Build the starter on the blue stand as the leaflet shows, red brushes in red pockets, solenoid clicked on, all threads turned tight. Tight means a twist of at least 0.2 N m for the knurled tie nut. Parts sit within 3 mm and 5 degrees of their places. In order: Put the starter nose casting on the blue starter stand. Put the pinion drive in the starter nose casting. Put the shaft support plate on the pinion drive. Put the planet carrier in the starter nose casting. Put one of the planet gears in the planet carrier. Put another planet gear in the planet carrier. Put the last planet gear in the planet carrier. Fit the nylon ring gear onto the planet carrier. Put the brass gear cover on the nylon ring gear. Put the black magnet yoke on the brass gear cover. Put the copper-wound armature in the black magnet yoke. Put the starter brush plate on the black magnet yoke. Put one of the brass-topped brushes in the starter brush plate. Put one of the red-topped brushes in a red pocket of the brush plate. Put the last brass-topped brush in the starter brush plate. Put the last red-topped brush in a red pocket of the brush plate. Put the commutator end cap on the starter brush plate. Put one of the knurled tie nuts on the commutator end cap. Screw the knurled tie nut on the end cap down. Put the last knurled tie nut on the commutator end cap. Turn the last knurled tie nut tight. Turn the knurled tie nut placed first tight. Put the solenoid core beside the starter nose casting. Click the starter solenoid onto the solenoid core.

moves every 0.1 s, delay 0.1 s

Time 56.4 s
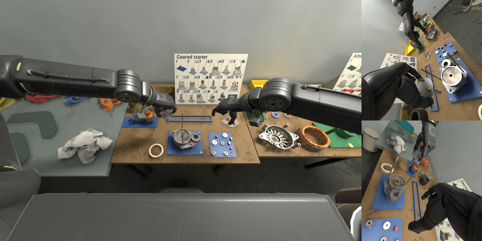C556 R539599319500600500419500559041t513503604i513576605m505536562r492534555l483533550e620548265 L484597324496599511405500469029t513490605i513434605m505462552r492464547l482465543e394531293 E500556

L522510486500522499500e516503514
L522510486500521499500e519505515
L522510486500521500500e519507515
L521510487500521500500e519512515
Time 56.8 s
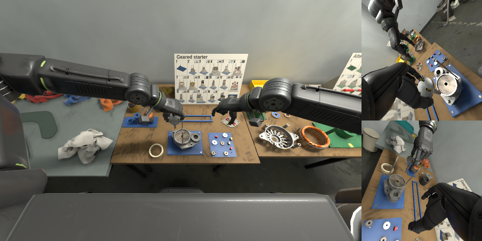C556 R539599319500600500419500559041t513503604i513576605m505536562r492534555l483533550e620548265 L492601320500599512400500496029t513490605i513434605m505462552r492464547l482465543e400532298 E500556

L518515488500519500500e518516514
L514520490500514499500e516517512
L509522493500508499500
L504520496
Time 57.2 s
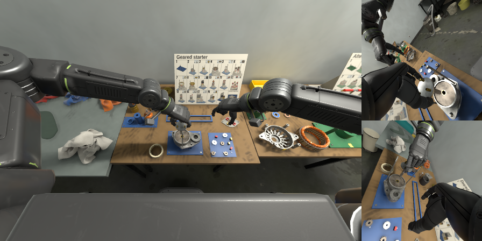C556 R539599319500600500419500559041t513503604i513576605m505536562r492534555l483533550e620548265 L498607316502599511401500517029t513490605i513434605m505462552r492464547l482465543e406536303 E500556

L500514498
L499508499
L499503499
hold
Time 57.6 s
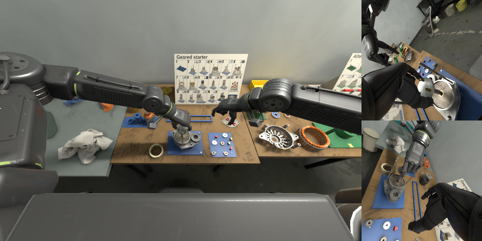C556 R539599319500600500419500559041t513503604i513576605m505536562r492534555l483533550e620548265 L499612316503599511402500519029t513490605i513434605m505462552r492464547l482465543e408540304 E500556

hold
Lt500482497
hold
hold
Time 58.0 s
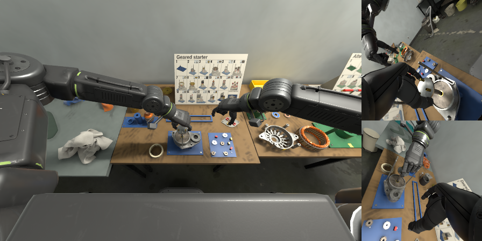C556 R539599319500600500419500559041t513503604i513576605m505536562r492534555l483533550e620548265 L499613316503599512402500519029t513489605i513434605m505462552r492464547l482465543e408540304 E500556

hold
hold
R498499499 L499499499
hold
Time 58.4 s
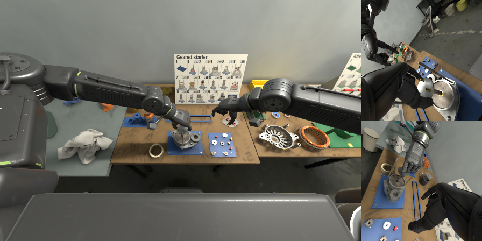C556 R539599319500600500419500559041t513503604i513576605m505536562r492534555l483533550e620548265 L499613316503599512402500519029t512489604i513434605m505462552r492464547l482465543e408540304 E500556

hold
hold
hold
L500500500498498502500
L501500502496496504500
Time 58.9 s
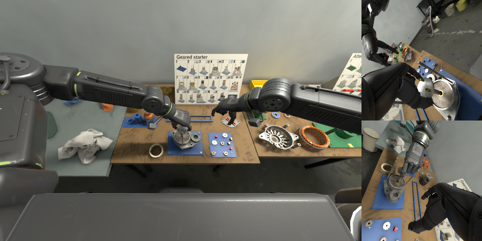C556 R539599319500600500419500559041t513503604i513576605m505536562r492534555l483533550e620548265 L499613316502599511402500518029t512489604i513434605m505462552r492464547l482465543e408540304 E500556

L501500501496497504500
hold
L500501499
L499504499
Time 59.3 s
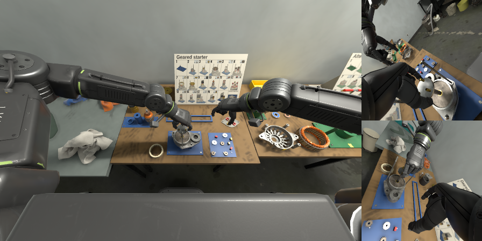C556 R539599319500600500419500559041t513503604i513576605m505536562r492534555l483533550e619548265 L499613316498600507401497515029t512489604i513433605m505462552r492464547l482465543e410540305 E500556

L499506499
L499507499
L500506499
L499499499
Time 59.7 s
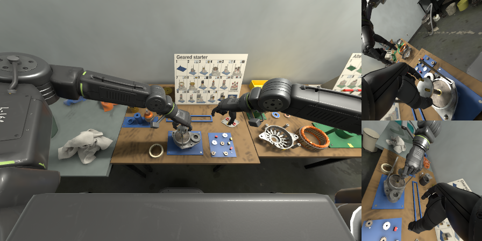C556 R539599319500600500419500559041t513503604i513576605m505536562r492534555l483533550e620548265 L499615317498600507401497515029t511489604i513433605m505462552r492464547l482465543e410541306 E500556

Lt503482498
Lt503481497i501515497
hold
Lt502482496
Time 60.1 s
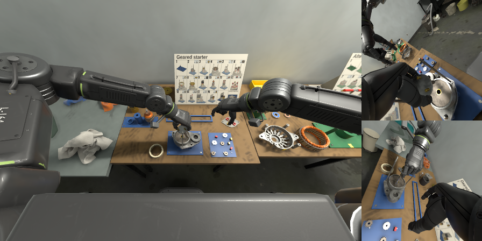C556 R539599319500600500419500559041t513503604i513576605m505536562r492534555l483533550e620548265 L499615317498600507401497515020t513485605i513443604m505462552r492464547l482465543e410541305 E500556

hold
Lt500486497i500507499
L500497499t499491498i500503500
L500496498t499494499i500501501m500500501
